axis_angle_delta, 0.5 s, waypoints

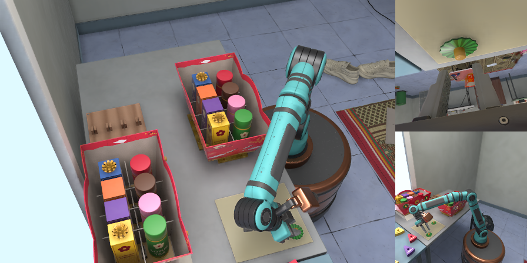R 583 458 45, -65 24 -72, -35 -94 0, 30. Base. Camera 1160 734 1188, -38 -51 -77, -81 59 1

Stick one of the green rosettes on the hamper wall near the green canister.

position: -0.2 -0.1 0.1; rotation: -0.71 -0.13 -0.69 0.1
base: 0.0 0.0 0.0
